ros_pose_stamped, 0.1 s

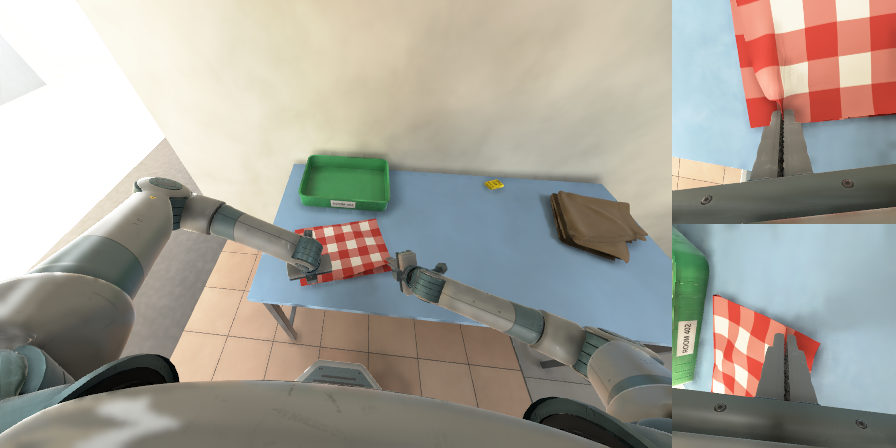R 550 -160 30, 66 21 -72, -69 -22 -69, 2. L 454 119 27, 16 5 -99, 30 -95 1, 2. Base. Head 5 52. Camera 130 6 779, 61 5 -79, 9 -100 0
right_pose: {position: {x: 0.5500, y: -0.1599, z: 0.0298}, orientation: {x: -0.750, y: 0.547, z: -0.218, w: 0.300}}
right_gripper: {position: 0.0021}
left_pose: {position: {x: 0.4542, y: 0.1188, z: 0.0271}, orientation: {x: -0.984, y: -0.154, z: -0.085, w: 0.011}}
left_gripper: {position: 0.0024}
base: {forward: 0.0000, left: 0.0000, turn_left: 0.000}
head: {pan: 0.089, tilt: 0.909}

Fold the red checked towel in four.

right_pose: {position: {x: 0.5435, y: -0.1610, z: 0.0253}, orientation: {x: -0.747, y: 0.546, z: -0.220, w: 0.308}}
right_gripper: {position: 0.0038}
left_pose: {position: {x: 0.4517, y: 0.1181, z: 0.0188}, orientation: {x: -0.984, y: -0.154, z: -0.084, w: 0.010}}
left_gripper: {position: 0.0000}
